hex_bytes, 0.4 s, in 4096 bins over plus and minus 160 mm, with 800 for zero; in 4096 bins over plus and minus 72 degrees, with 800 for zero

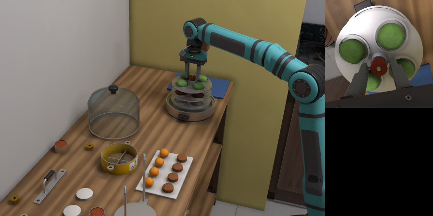R 159 845 1740, 0 100 0, -90 0 43, 40. Camera 1019, 1 50 86, 100 -3 0

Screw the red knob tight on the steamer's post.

7F57FF806804802817D39
